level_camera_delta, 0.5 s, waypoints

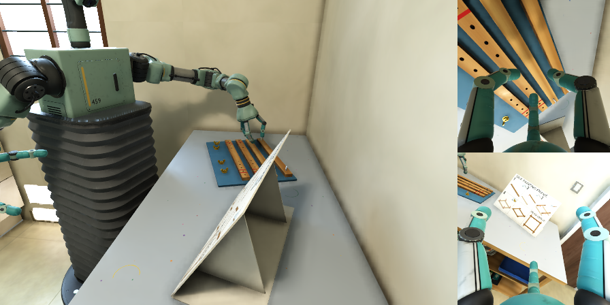R -435 256 469, 99 7 7, 7 4 -100, 142, tips 0 -82 147, 71 41 147, -71 41 147. L 120 394 1061, 34 94 -5, 92 -33 19, 52, tips 0 34 147, 29 -17 147, -29 -17 147. Base. Camera 500, 1 41 91, 100 -1 0

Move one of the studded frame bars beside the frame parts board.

R500500500500500500500 L517549498505500540499i500500500m500500500 B500500500
